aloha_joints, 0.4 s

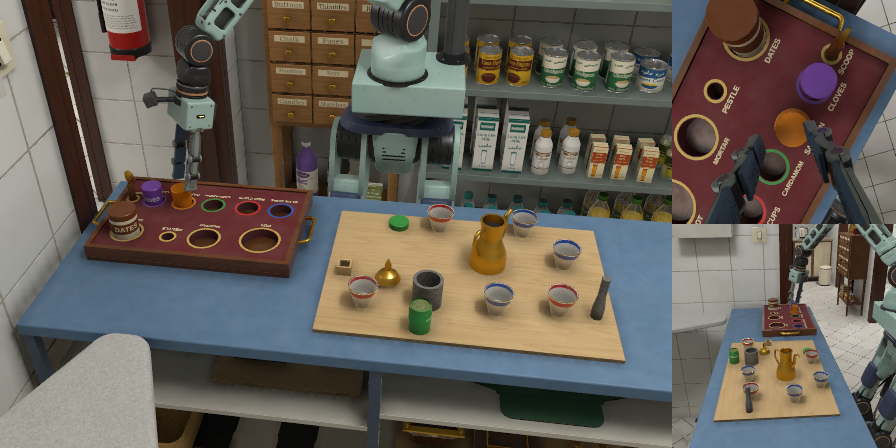R joints 39 38 -10 96 10 34 -6, 434 -423 106, 15 -16 -98, -74 -67 0, 48. Torso joints 417. Base. Camera 1681 76 904, -81 -11 -58, -14 99 0
[0.678, 0.663, -0.172, 1.677, 0.177, 0.596, -0.101, 0.35, 0.417, 0.000, 0.000, 0.000]

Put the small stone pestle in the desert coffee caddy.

[0.526, 0.510, -0.167, 1.818, 0.124, 0.601, -0.045, 0.28, 0.417, 0.000, 0.000, 0.000]
